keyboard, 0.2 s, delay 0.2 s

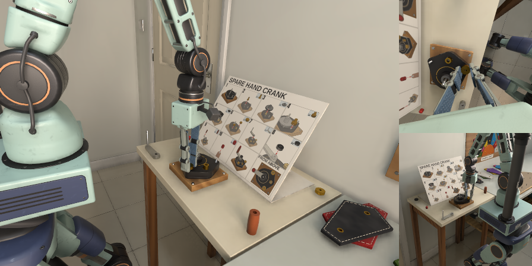R -12 344 595, 1 100 0, -52 0 -86, 24. Base. Camera 416, 2 39 92, 100 -5 0

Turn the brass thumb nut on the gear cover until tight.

> e26 x10
